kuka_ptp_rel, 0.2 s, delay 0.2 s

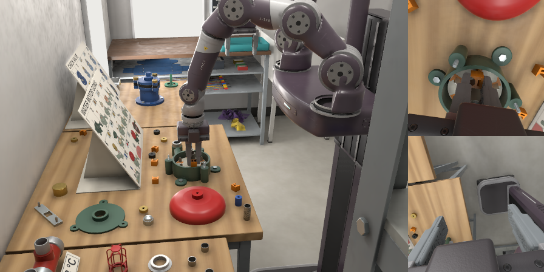R joints 52 -8 12 135 0 41 37, 203 -370 1163, 0 -1 -100, -100 -3 0, 94. L joints -24 44 25 90 0 21 114, 425 23 927, 0 0 -100, 100 -2 0, 18. Torso joints 830. Base. Camera 520 1151 1545, -10 -90 -43, -99 12 -1

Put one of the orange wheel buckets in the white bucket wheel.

L: PTP_REL {A1 0.01, A2 1.19, A3 0.23, A4 -0.80, A5 -0.01, A6 -0.62, A7 0.00}
L: GRIP(0.1)
